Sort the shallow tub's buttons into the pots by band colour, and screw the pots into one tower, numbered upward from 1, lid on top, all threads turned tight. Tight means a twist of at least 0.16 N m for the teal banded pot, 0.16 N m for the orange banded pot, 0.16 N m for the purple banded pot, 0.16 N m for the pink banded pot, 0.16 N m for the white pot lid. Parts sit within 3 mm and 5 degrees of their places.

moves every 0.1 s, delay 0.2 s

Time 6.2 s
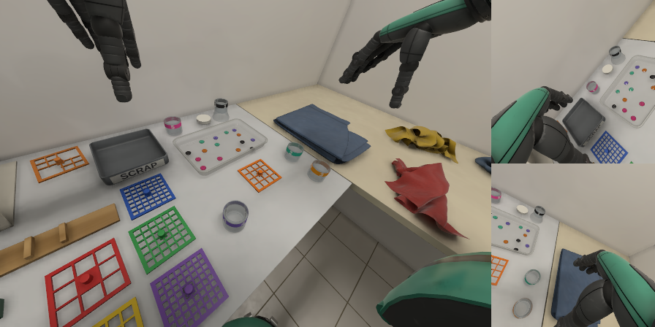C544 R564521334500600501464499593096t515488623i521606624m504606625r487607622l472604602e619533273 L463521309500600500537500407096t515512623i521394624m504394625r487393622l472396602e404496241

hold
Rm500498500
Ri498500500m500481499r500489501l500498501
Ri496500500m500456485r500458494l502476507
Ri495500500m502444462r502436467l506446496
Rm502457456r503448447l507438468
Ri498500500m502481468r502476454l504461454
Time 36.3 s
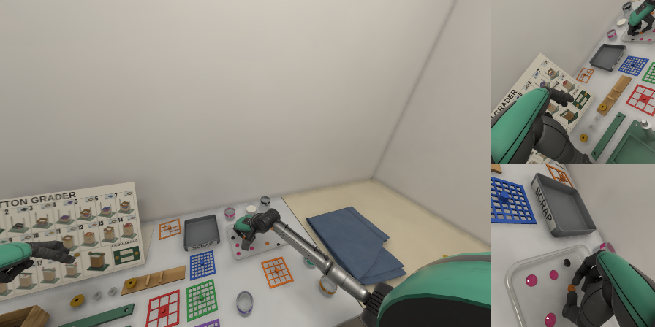C529 R503652365509599511422500563002t518533606i518558607m507543569r490540561l479539555e573602282 L400592291500600500489500401096t515512623i524395624m506394625r490460566l478461560e378542184

R500490500t500502500i500497499
hold
hold
hold
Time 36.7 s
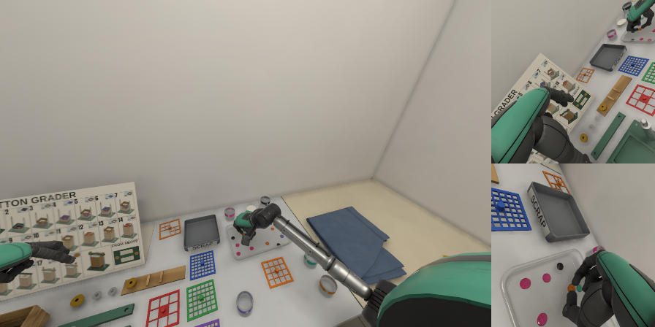C529 R503647365509599511422500563002t518534606i518558608m507544567r490541560l479540554e574601283 L400592291500600500489500401096t515512623i524395624m506394625r490460566l478461560e378542184

R503498498
R509495494
R520493487e519499487
R531493479
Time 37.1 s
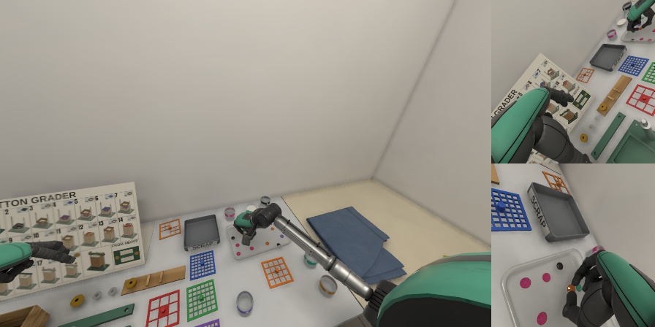C529 R504646364509599511422500563003t518533607i518558608m507544567r490541560l479540554e575601283 L400592291500600500489500401096t515512623i524395624m506394625r490460566l478461560e378542184

R543494470
R551494465499500501500
R556496462
R557496461e548468456
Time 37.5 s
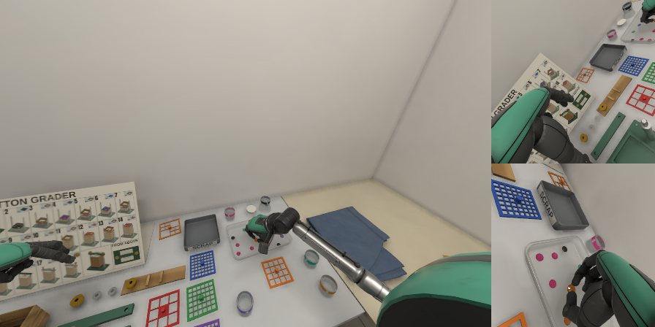C529 R518643354509599512422500563003t518533607i518558608m507544567r490541560l479540554e587599275 L400592290500600500489500401096t515512623i524395624m506394625r490460566l478461560e378542184

R557496461e541466452
R557496461499501499500
R557497461
R556496462e515469442
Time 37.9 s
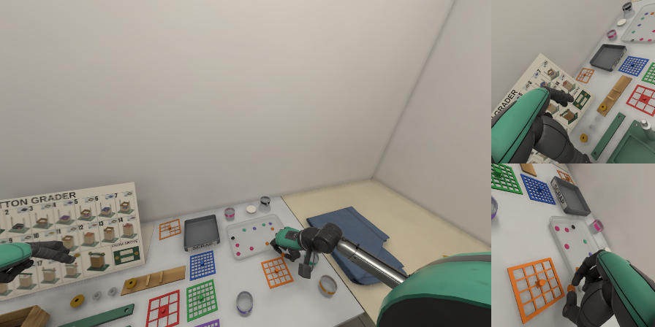C529 R540641339508599511422499562003t518533607i518558608m507544567r490541560l479540554e606587257 L400592291500600500489500401096t515512623i524395624m506394625r490460566l478461560e378542184

R552496466e499484440
R545497471e485499443
R533498479e481507456
R521500486e483509472
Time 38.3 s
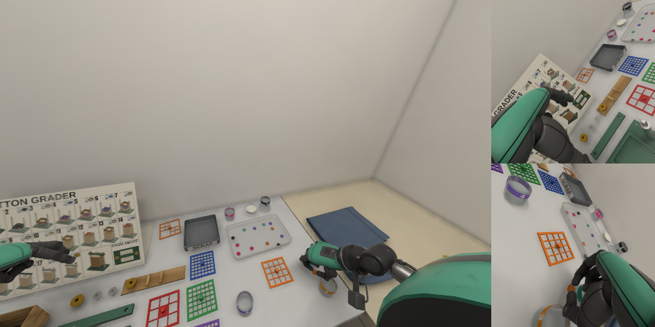C529 R561640324508599511422499563003t518533607i518558608m507544567r490541560l479540554e612575233 L400592291500600500489500401096t515512623i524395624m506394625r490460566l478461560e378542185

R510501493e490506486
R504500498
hold
hold
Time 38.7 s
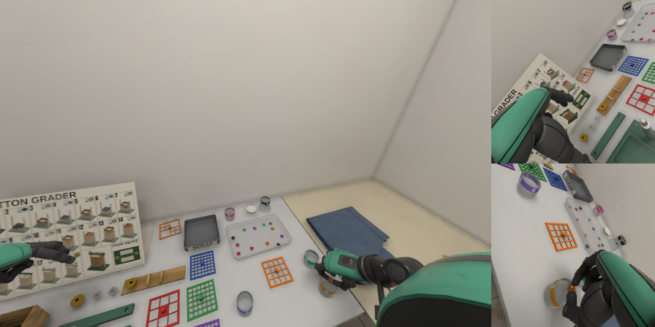C529 R568639318508599511422500563003t518533607i518558608m507544567r490541560l479540554e606578220 L400592291500600500489500401096t515512623i524395624m506394625r490460566l478461560e378542185

R500504500e496506499
R500507500e493509498
R500507501e492510497
R500504501501500500500i500498499e492508497
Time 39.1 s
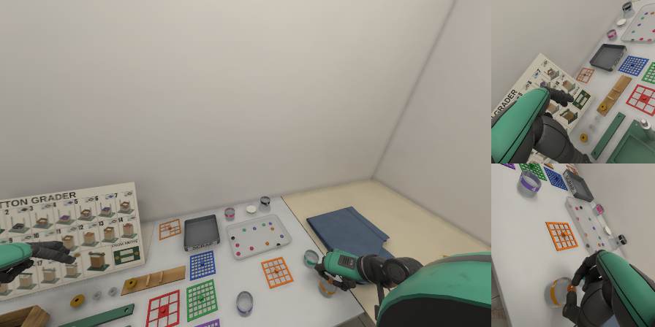C529 R569640318508599510422500563003t518533607i518558608m507544567r490541560l479540554e605578220 L400592291500600500489500401096t515512623i524395624m506394625r490460566l478461560e378542185

R500503500t500501500i500499500e494506497
Rt500499500i500501500
Rt500498500i500502500
Rt500497500i500503500
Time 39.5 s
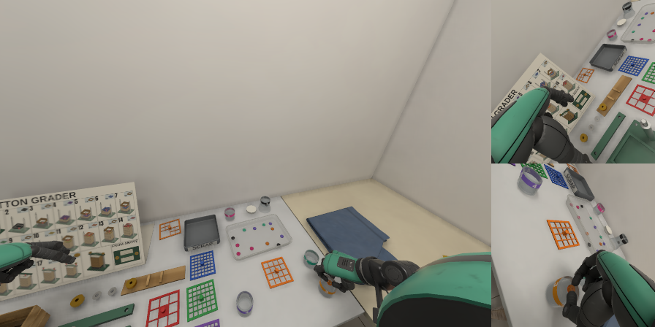C529 R569642318508599511422500563003t518533607i518558608m507544567r490541560l479540554e602582219 L400592291500600500489500401096t515512623i524395624m506394625r490460566l478461560e378542184

Rt500494501i499507500m500500503r500500502l500500502
Rt500496500m500499505r500499504l500499504
Rm500500505r500499504
R499499501t500500499m499500504r500500503
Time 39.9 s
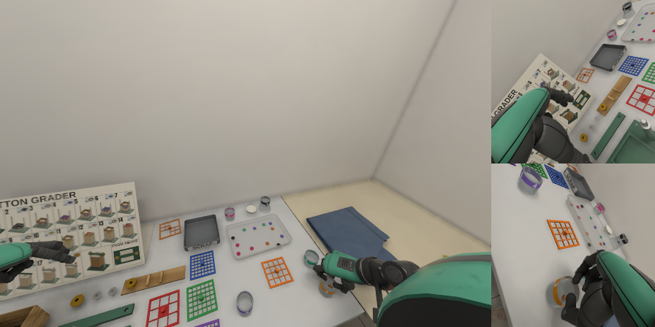C529 R569642318508599511422500563009t518529607i518563608m507544568r490541561l479540555e602582219 L400592291500600500489500401096t515512623i524395624m506394625r490460566l478461560e378542184

R495499505500497500500r500500502l500500502
R489498511500492500500m500500502
R479498520500485500500r500500501
R469498529500479500500m500500501
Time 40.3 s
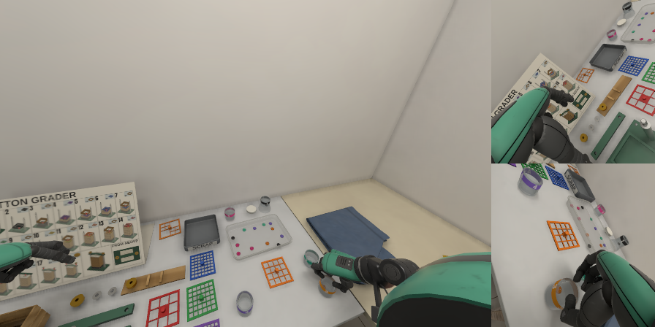C529 R567642320508599511420500561011t518528606i517566608m506544573r490540565l478539559e603582220 L400592291500600500489500401096t515512623i524395624m506394625r490460566l478461560e378542185

R458500538500473500500
R453501543500469500500
R455503542500470501500
R460504539500472501500
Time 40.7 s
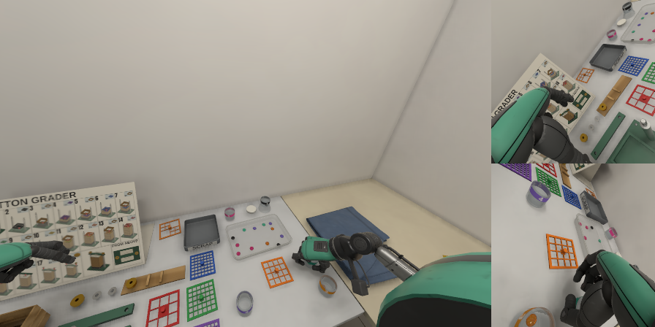C529 R553642333505599513405500533011t518528606i517566608m506544574r490540566l478539559e608584241 L400592291500600500489500401096t515512623i524395624m506394625r490460566l478461560e378542185

R461506537501473501500
R459507538501473501500
R462507534501476501500
R470504527501481500500
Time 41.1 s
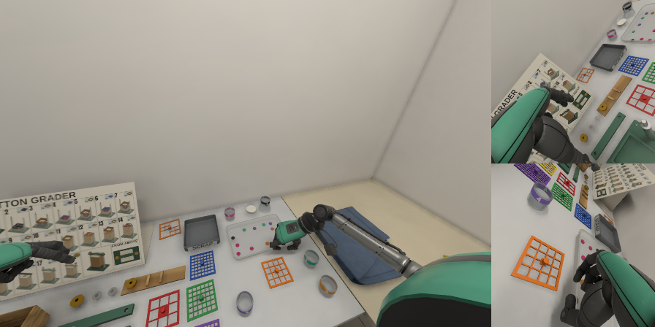C529 R537644349499599513400500493011t518528606i517566608m506544574r490540566l478539559e603587272 L400592291500600500489500401096t515512623i524395624m506394625r490460566l478461560e378542184

R481501517501488500500
R491500508
R498500502500499500500
hold
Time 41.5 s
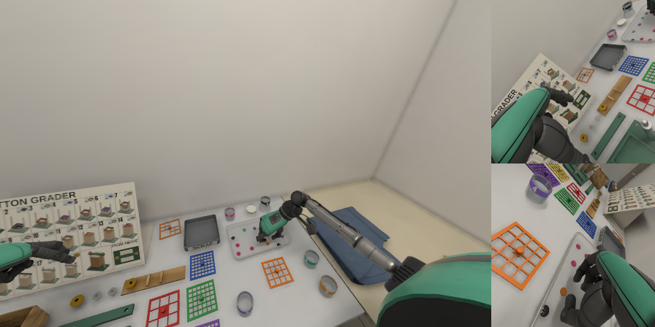C529 R527646358496599513405500470011t518528606i517566608m506544574r490540566l478539559e587590288 L400592290500600500489500401096t515512623i524395624m506394625r490460566l478461560e378542184

hold
hold
R499507501
R498513502
R498517501
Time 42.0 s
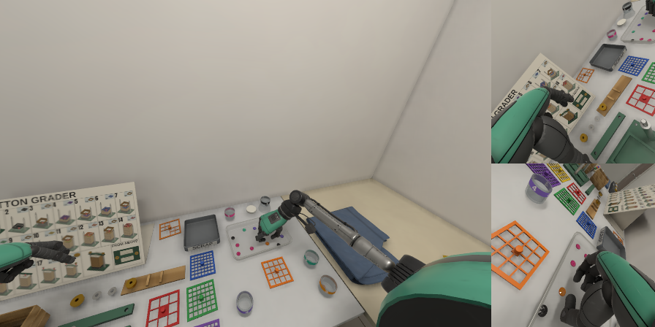C529 R526646359496599513405500470011t518528606i517566608m506544574r490540566l478539559e586591289 L400592291500600500489500401096t515512623i524395624m506394625r490460566l478461560e378542184

R500515501
R500512500
R500508500
R500505500
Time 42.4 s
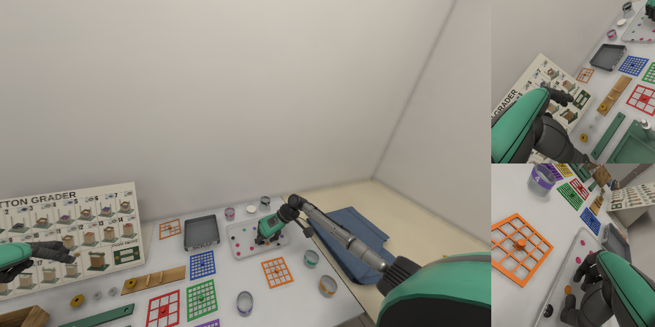C529 R526652359496599513405500470011t518528606i517566608m506544574r490540566l478539559e583592290 L400592291500600500489500401096t515512623i524395624m506394625r490460566l478461560e378542184

R501504500
hold
hold
Rt500503500i500498501
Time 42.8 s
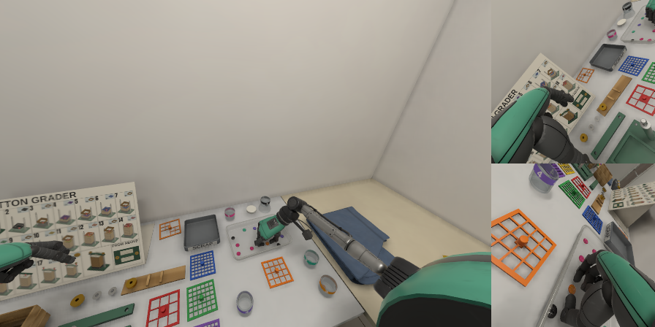C529 R526654360496599513405500470011t518528606i518565607m506544574r490540566l478539559e583593290 L400592291500600500489500401096t515512623i524395624m506394625r490460566l478461560e378542185

Rt500505500i500496501
hold
Ri500496501
Ri500496501
Rt500501500i500496501
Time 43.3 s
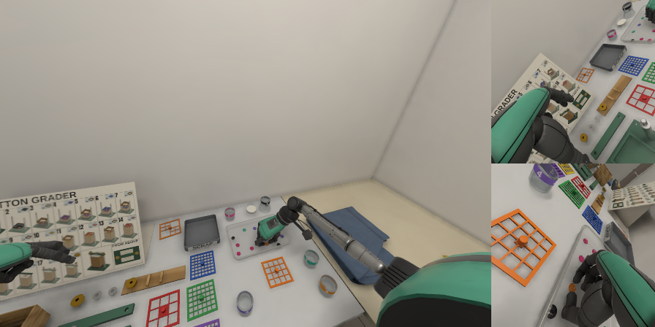C529 R526654360495599513405500470005t518532606i518562607m506544574r490540566l478539559e583593290 L400592291500600500489500401096t515512623i524395624m506394625r490460566l478461560e378542185

Rt500498500i500501501
Rt500500499i500499500m500500498r500500499l501500499
R501503500m500500497r500500497l501500497
R501500500t500502499i500498500m500500497
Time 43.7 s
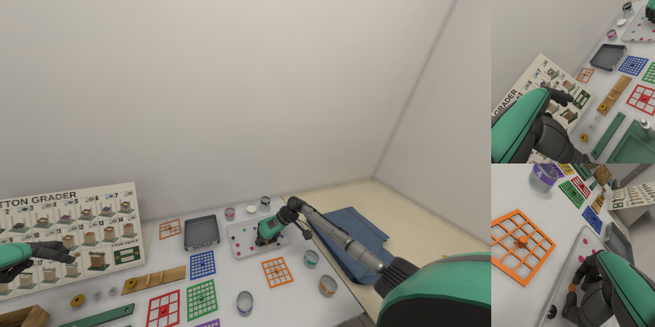C529 R526654360495599513405500470005t518532606i518561607m506544574r490540566l478539559e583593290 L400592291500600500489500401096t515512623i524395624m506394625r490460566l478461560e378542185

R501496500m500500497r500500497
R502491500i500498500m500500497r500501497l500500498
R501485500t500502500i500498500m500500497
R500483500l500501498
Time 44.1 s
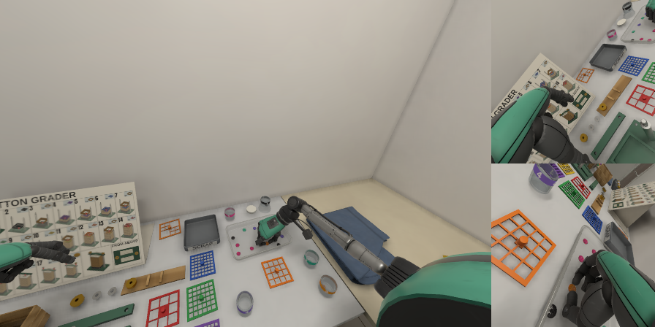C529 R526653359496599513405500470003t518534605i518559607m506544570r490540562l479539557e583592289 L400592291500600500489500401096t515512623i524395624m506394625r490460566l478461560e378542184

R499485499
R500490499
Ri500498499
hold
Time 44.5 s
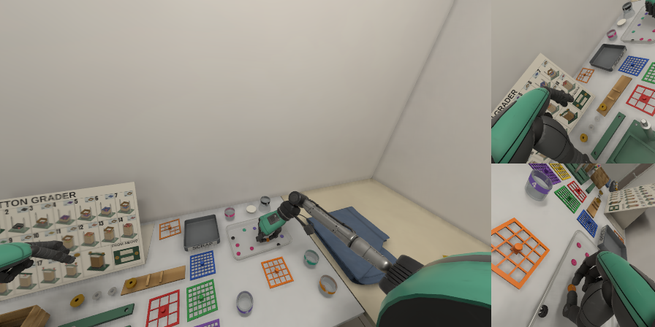C529 R526647359496599513405500470002t518534606i518559607m506544568r491541560l479540554e585591290 L400592291500600500489500401096t515512623i524395624m506394625r490460566l478461560e378542185

hold
R503498497
R508495493
R518493484
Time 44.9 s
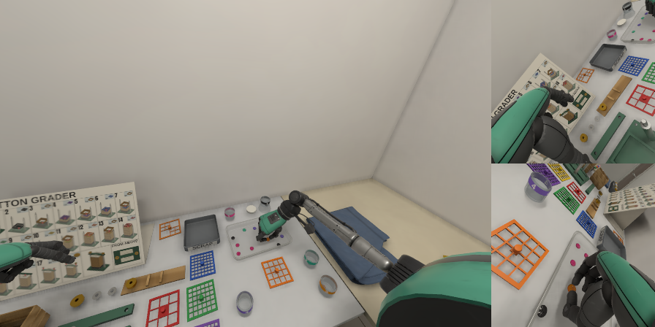C529 R526647359496599513405500470002t518534606i518559607m506544568r491541560l479540554e585591290 L400592291500600500489500401096t515512623i524395624m506394625r490460566l478461560e378542184

R527491475500500501500
R538491464
R545492457
R548495455
